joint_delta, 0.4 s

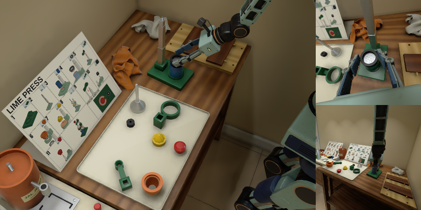R joints 29 50 15 116 -55 -29 7, 613 -12 126, 65 36 -67, 49 -87 0, 58. Torso joints 416. Base. Camera 34 836 1100, 39 -48 -78, -77 -64 1

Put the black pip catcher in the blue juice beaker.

R493520492492511490485496
